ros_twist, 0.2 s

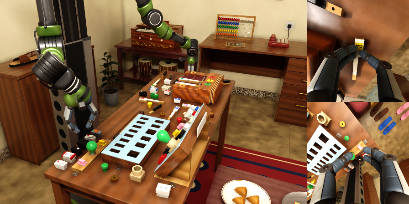R 443 -398 1020, 0 0 -100, -42 -91 0, 24, tips 0 -21 145, 12 20 147, -12 20 147. L 286 683 832, 0 0 -100, -48 88 0, 6, tips 0 12 146, 12 -11 147, -12 -11 147. Base. Camera 1099 -890 1511, -52 72 -45, 81 58 0

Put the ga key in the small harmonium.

right_twist: {linear: {x: 0.000, y: 0.000, z: 0.000}, angular: {x: 0.00, y: 0.00, z: 0.00}}
right_gripper: {position: 0.024}
right_thumb: {thumb_x: 0.000, thumb_y: 0.000, thumb_z: 0.000}
right_index: {index_x: 0.000, index_y: 0.000, index_z: 0.000}
right_middle: {middle_x: 0.000, middle_y: 0.000, middle_z: 0.000}
left_twist: {linear: {x: 0.002, y: 0.002, z: 0.040}, angular: {x: 0.00, y: 0.00, z: 0.00}}
left_gripper: {position: 0.000}
left_thumb: {thumb_x: 0.000, thumb_y: 0.000, thumb_z: 0.000}
left_index: {index_x: 0.000, index_y: 0.000, index_z: 0.000}
left_middle: {middle_x: 0.000, middle_y: 0.000, middle_z: 0.000}
cmd_vel: {linear: {x: 0.000, y: 0.000}, angular: {z: 0.00}}
